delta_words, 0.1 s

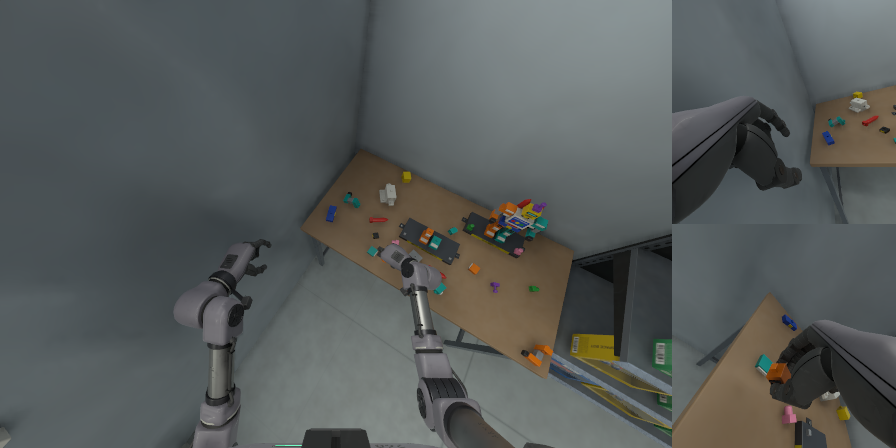R 204 894 248, 4 95 31, -78 -16 60, 22, tips 15 26 124, 22 63 126, 5 63 125, -11 40 62, -27 38 56. L -214 650 185, 29 91 30, -7 33 -94, 31, tips 15 -14 125, 23 -78 126, 5 -44 74, -11 -40 66, -27 -38 60. Base. Head 0 66. Camera 980, 0 91 41, 100 0 0

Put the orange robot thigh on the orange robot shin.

R left 18 up 24 near 4 tipnear 6 cw 7 tipleft 10 close 15t501512497i500494498m500496498r500500497l500500499 L right 0 open 1t500501500i500500500m500500500r500500500l500500500 B500500500
